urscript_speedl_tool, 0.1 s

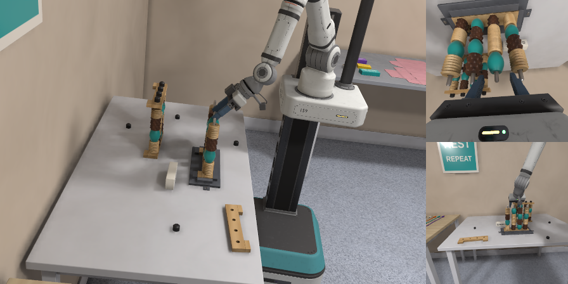R 94 672 1532, -67 74 0, 0 0 -100, 57. Base. Camera 916, 6 46 89, 99 -12 0

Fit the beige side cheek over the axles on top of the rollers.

speedl(in_tool([0.037, -0.005, -0.085, 0.00, 0.00, 0.00]), a=5)
rq_move(122)
set_base([0.000, 0.000, 0.00])
